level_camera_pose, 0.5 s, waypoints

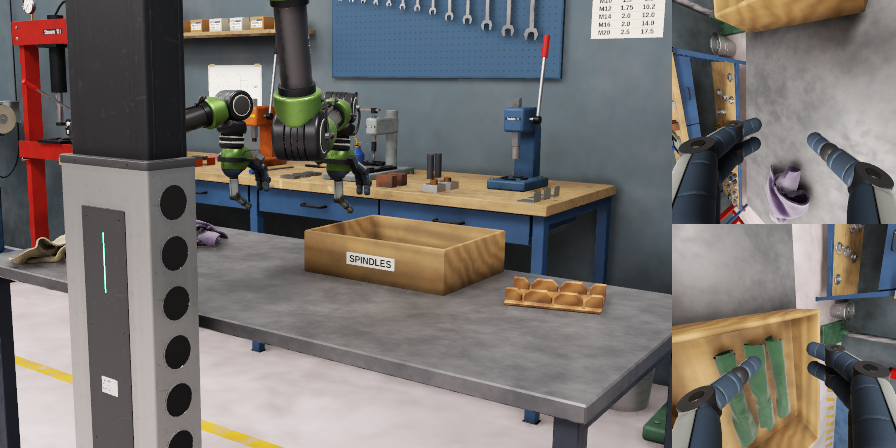R 50 296 2061, 34 83 45, 49 -56 67, 50, tips 0 -34 146, 12 33 147, -12 33 147. L -201 291 2083, 35 81 47, -48 59 -65, 50, tips 0 34 145, 12 -33 147, -12 -33 147. Base. Camera 458, 0 17 99, 100 0 0
R513574765534583545549444567050t500500500i500500500m500500500 L450573771535581547452559435050t500500500i500500500m500500500 B500500500

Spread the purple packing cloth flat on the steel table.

R513574765534583545550444566049 L450573770534581547452559435050 B499538500
